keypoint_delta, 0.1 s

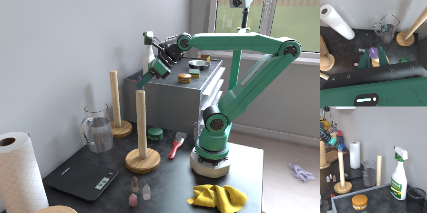R -74 288 816, -71 70 3, 4 0 100, 24. Camera 1398, 0 42 91, 100 0 0

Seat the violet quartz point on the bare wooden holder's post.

R500508500499501507499501493
